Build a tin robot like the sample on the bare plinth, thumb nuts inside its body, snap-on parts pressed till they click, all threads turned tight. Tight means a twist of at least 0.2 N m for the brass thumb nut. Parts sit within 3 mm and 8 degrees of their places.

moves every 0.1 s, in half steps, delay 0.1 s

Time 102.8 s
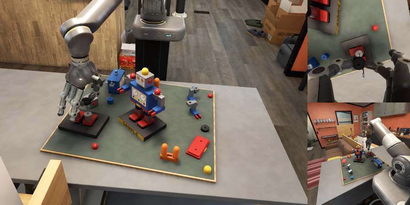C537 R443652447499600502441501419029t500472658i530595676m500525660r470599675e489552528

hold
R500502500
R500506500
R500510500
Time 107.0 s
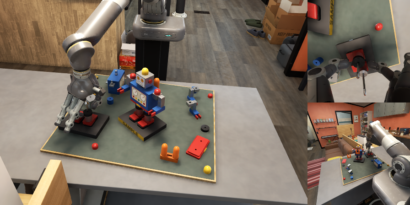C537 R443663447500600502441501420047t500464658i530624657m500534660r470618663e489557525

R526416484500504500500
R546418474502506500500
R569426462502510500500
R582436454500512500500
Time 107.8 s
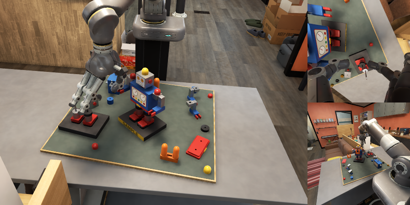C537 R468632433499600502430501428047t500464658i530624657m500534660r470618663e500554525

R582432480500510498500
R575426502500510498500
R569418523500510500500
R563414540500508500500
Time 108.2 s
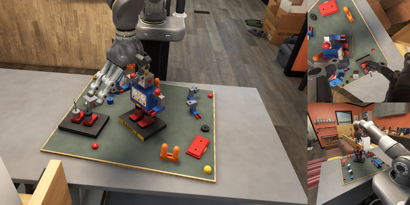C537 R486617428500600502424501435047t500464658i530624657m500534660r470618663e506556524

R561410551500508498500
R560412553500508498500
R559420551502508500500
R562436546502508502500
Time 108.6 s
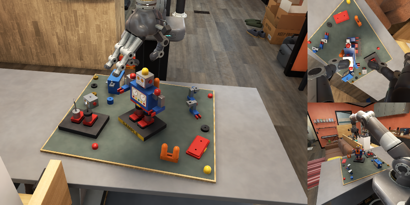C537 R500597438500600500420500440047t500464658i530624657m500534660r470618663e516540535

R569470537502510500500
R574504528502510500500
R578542515502512500500
R582568507502514500500
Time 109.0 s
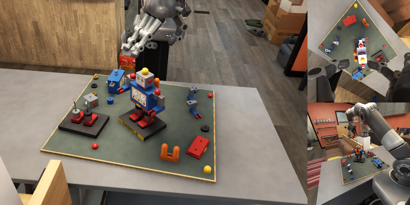C537 R515590446500600500416500446047t500464658i530624657m500534660r470618663e524531544

R586580504500514500500e554508507
R586584506500514500500
R586584506500514500500
R586582504498514500500
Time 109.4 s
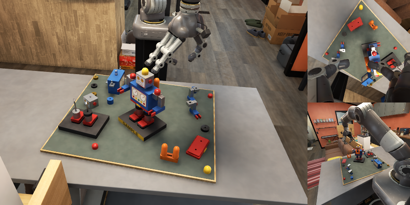C537 R534607448500600501410500456047t500464658i530624657m500534660r470618663e535533545

R584582504498514500500
R584582506498512498500
R578586505498512498500
R569590503498512500500
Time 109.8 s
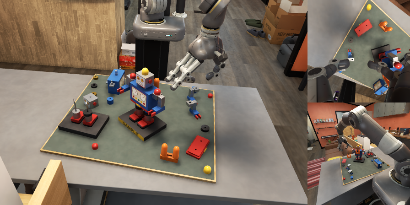C537 R553625449500600501406500465047t500464658i530624657m500534660r470618663e545539545

R553596501498508500500
R535604502498506498500
R516610501
R502614500
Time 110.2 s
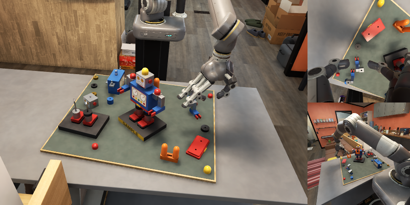C537 R565647449500600501404500472047t500464658i530624657m500534660r470618663e553548542

R498606498
R498590500
R498562500
R498538500
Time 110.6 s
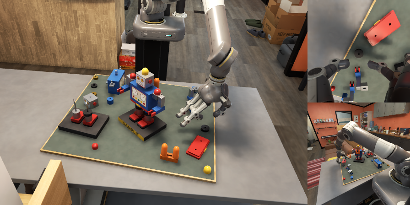C537 R566670449500600501404500473047t500464658i530624657m500534660r470618663e555557537

R498516500
R498506500500500500500
hold
hold
